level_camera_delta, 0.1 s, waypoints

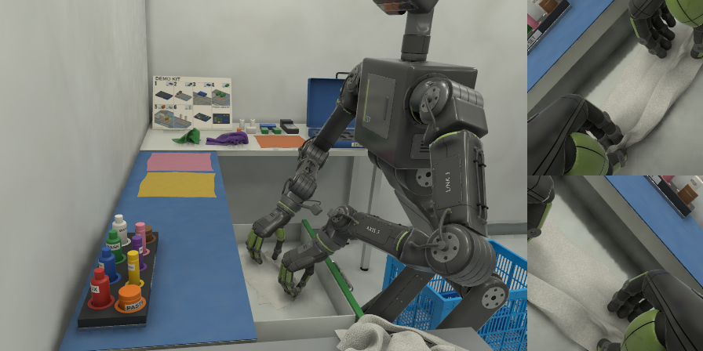R 38 602 1075, -3 100 -2, -88 -3 -47, 34, tips 15 22 124, 21 71 125, 4 71 125, -13 72 122, -27 74 110. L 109 603 929, -1 100 0, 100 1 -4, 0, tips 15 -40 123, 21 -56 125, 4 -55 125, -12 -52 122, -28 -53 109. Base. Camera 1321, 2 32 95, 100 -5 0

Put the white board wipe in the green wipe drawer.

R500503501t500500500i500500500m500500500r500500500l500500500 L499501500500500500499t500494498i500503498m500502499r500499500l500500500 B500499500
